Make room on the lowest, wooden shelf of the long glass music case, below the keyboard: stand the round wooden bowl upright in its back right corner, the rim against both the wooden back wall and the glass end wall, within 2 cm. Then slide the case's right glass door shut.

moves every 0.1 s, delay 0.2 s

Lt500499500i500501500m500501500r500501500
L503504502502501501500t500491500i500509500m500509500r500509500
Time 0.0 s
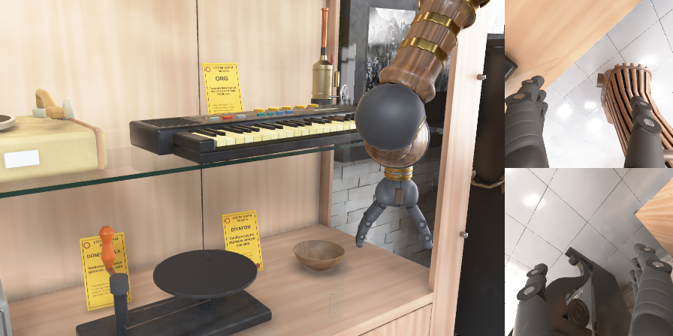C513 R734622555500600500402500520126t500425645i523574647m500574647r477574647e718526479 L578602499500600500598500481126t500576645i523426647m500426647r477426647e548523421

L508511507504503503500t500488500i500512500m500512500r500512500
L511517513506505506500t500489500i500511500m500511500r500511500
L510522519508507509500t500491500i500511500m500511500r500511500
L506524523509508511500t500493500i500511500m500511500r500511500
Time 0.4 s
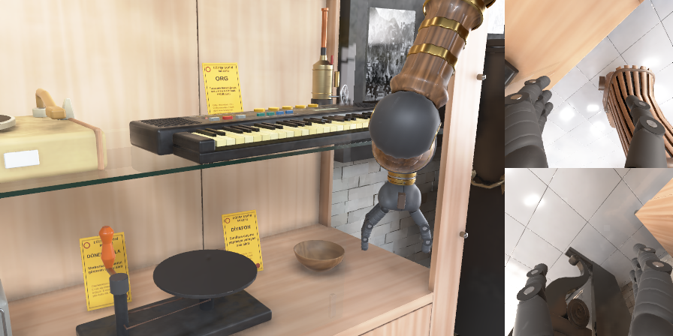C513 R733622555500600500402500520126t500425645i523574647m500574647r477574647e718526479 L581608504494600507597508475108t500564645i523439647m500439647r477439647e558528420

L501524526509509512500t500494500i500511500m500511500r500511500
L497523527509509512500t500494500i500511500m500511500r500511500
L494522527509509512500t500493499i500511500m500511500r500511500
L492521526509510512500t500492499i500511500m500511500r500511500
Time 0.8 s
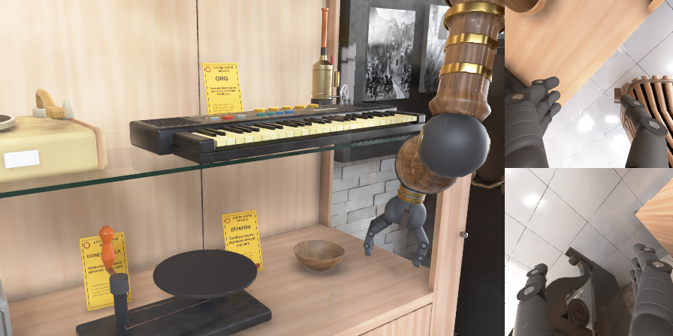C513 R734622555500600500402500520126t500425645i523574647m500574647r477574647e718526479 L581618514480596520590526466090t500558646i523451647m500451647r477451647e575534423

L491520526508510513500t500491500i500511500m500511500r500511500
L491519526508509513500t500490500i500512500m500512500r500512500
L490518527508510512500t500490500i500505500m500505500r500505500
L490518526507511512500t500490500i500505500m500505500r500505500
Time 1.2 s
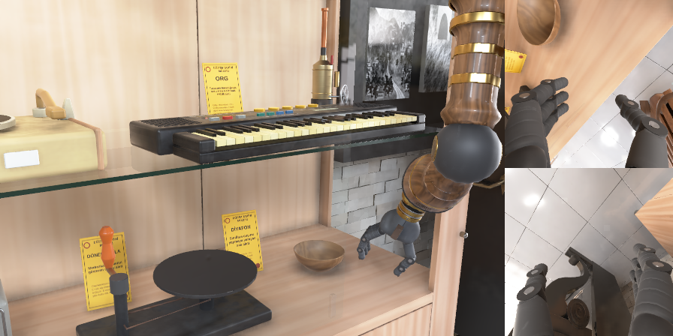C513 R734622555500600500402500520126t500425645i523574647m500574647r477574647e718526479 L577627526467588535578547458067t500549645i523464647m500464647r477464647e582538430

L490517526507511512500t500491500
L491516527507511511500t500497500i500501500m500501500r500501500
L490514527506512511500t500493499i500505499m500505499r500505499
L489512527505512510500t500496500i500501500m500501500r500501500
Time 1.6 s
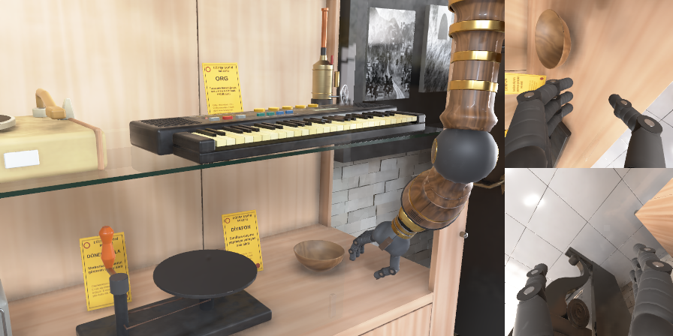C513 R733622555500600500402500520126t500425645i523574647m500574647r477574647e718526479 L572635540458575552557566451054t500539645i523468647m500468647r477468647e585540441

L489511527504512509500t500495500
L490509524503511509500t500495500i500501500m500501500r500501500
L492506520502510507500t500489498i500505499m500505499r500505499
L495503512501506504500t500498500i500499500m500499500r500499500
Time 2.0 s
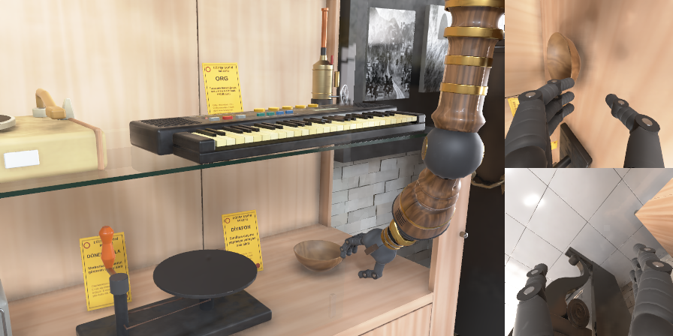C513 R733622555500600500402500520126t500425645i523574647m500574647r477574647e718526479 L568639551458567562540575447047t500534645i523469647m500469647r477470647e585541453

L498501504501502501500i500498500m500498500r500498500
hold
L500499500500500500500
hold
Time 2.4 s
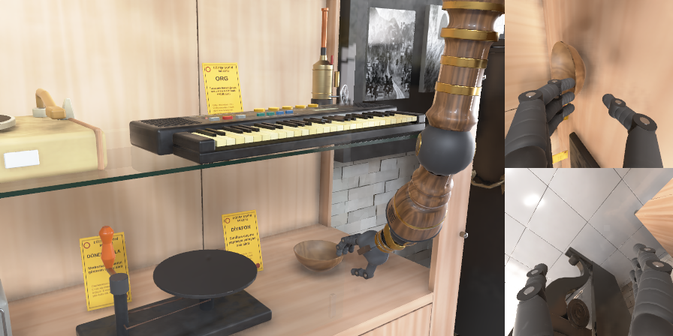C513 R734622555500600500402500520126t500425645i523574647m500574647r477574647e718526479 L567640554460564565534577445045t500532645i523469647m500469647r477469647e584541457

Lt500501500
hold
R500501500 L500499500
R500503499e500505499 Le498504495
R500505500e500508498 Le497507493
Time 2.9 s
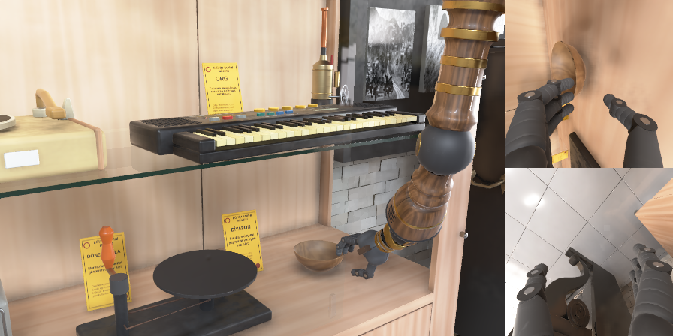C513 R734622555500600500402500520126t500425645i523574647m500574647r477574647e718526480 L567640554460564565534577445046t500532645i523469647m500469647r477469647e584541457

R500508500e500509499 Le497509491
R500509500e500509500 L499499500e497509491
R500511499e500511499 Le496511490
R500512500e500513499 L500499500e496512489
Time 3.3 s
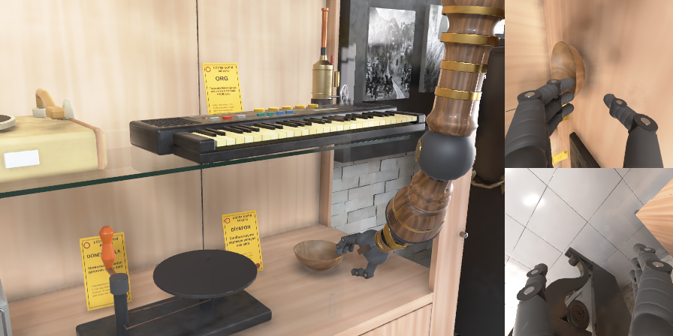C513 R734625555500600500402500520126t500425645i523574647m500574647r477574647e718530479 L567640554460565565534576445046t500532645i523469647m500469647r477469647e583545453

R500513500e500515500 Le496514488
R500515500e500516500 Le496515489
R500516500e500517500 Le495516488
R500517500e500518499 Le495517488
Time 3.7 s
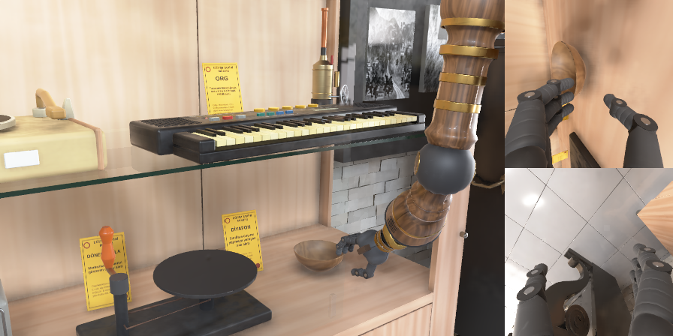C513 R734631555500600500402500520126t500425645i523574647m500574647r477574647e718537479 L567640554460565565534576445046t500532645i523469647m500469647r477469647e581551448

R500519500e500520499 Le495517488
R500520499e500521499 Le495518489
R500520500e500520500 L500499500e495518490
R500521500e500519501 Le495518491
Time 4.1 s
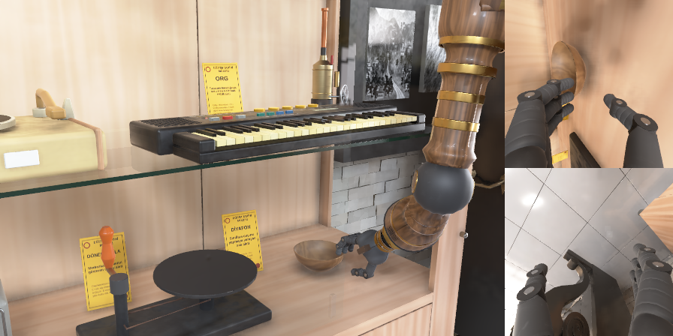C513 R734640555500600500402500520126t500425645i523574647m500574647r477574647e718545479 L567640554460565565534576445046t500532645i523469647m500469647r477469647e579559443

R500521500e500519501 Le495518491
R500521500e500519501 Le495518492
R500521500e500519502 Le495518493
R500522500e500519502 Le495518493
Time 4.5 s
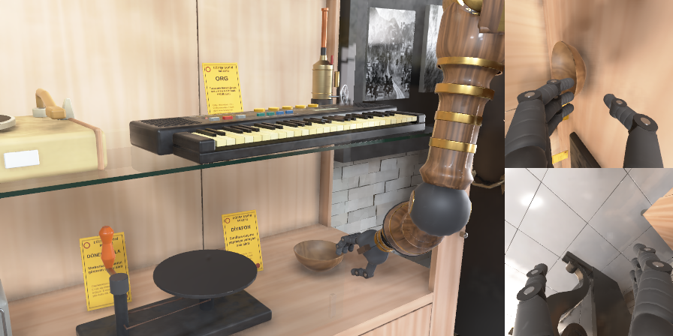C513 R734649555500600500402500520126t500425645i523574647m500574647r477574647e719554480 L567640554460565565534576445046t500532645i523469647m500469647r477469647e577567439

R500522500e500519501 Le495518494
R500520500e500520500 Le495518494
R500519500e500520499 Le495518495
R500519500e500520500 L500500500e495518495
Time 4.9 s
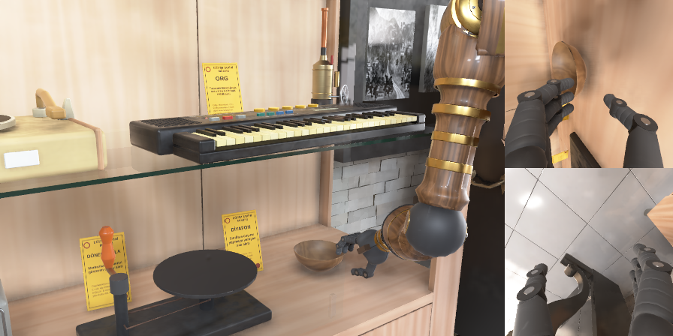C513 R734659555500600500402500520126t500425645i523574647m500574647r477574647e719562481 L567640554460565565534576445046t500532645i523469647m500469647r477469647e574575437

R500519500e500521499 Le495518496
R500518500e499522498 Le495518496
R500516500e499522497 Le495518497
R500515500e499522497 Le495518497
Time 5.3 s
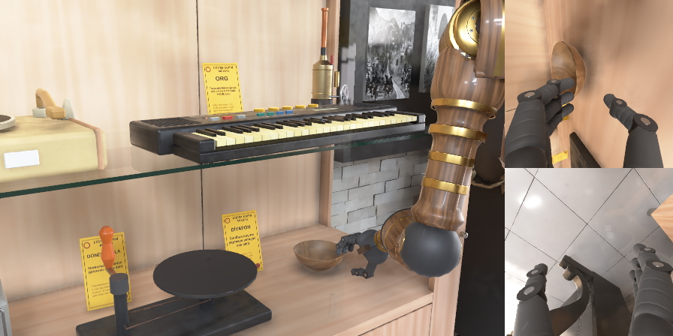C513 R734668555500600500402500520126t500425645i523574647m500574647r477574647e719572480 L567640554460564565534576445046t500532645i523469647m500469647r477469647e572583435

R500514500e499519498 L500500500e496516498
R500513499e500515499 Le496513499
R500511499e500511500 Le497510499
R500509500e500509500 Le498508499
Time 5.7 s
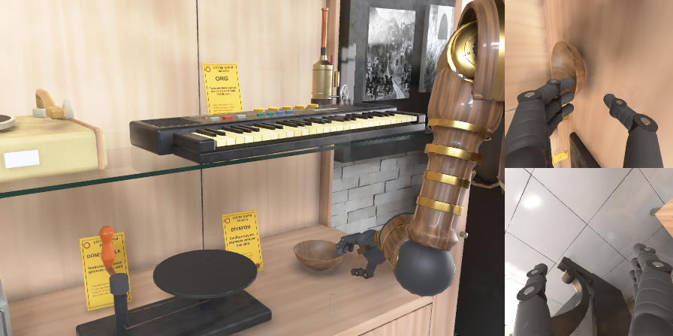C513 R734675555500600500402500520126t500425645i523574647m500574647r477574647e718580479 L567640554460565565534576445046t500532645i523469647m500469647r477469647e570590434

R500507500e500507501
R500506500e500506500
R500504500e500504500
R500502500
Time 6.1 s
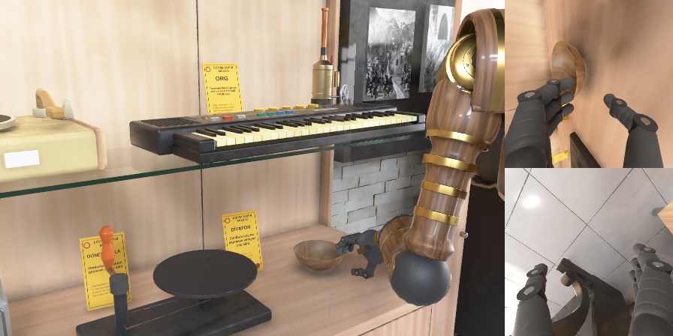C513 R734679555500600500402500520126t500425645i523574647m500574647r477574647e718584479 L567640554459564565534576445046t500532645i523469647m500469647r477469647e569593434

hold
hold
L496503507t500495500i500505500m500505500r500505500
L492505514
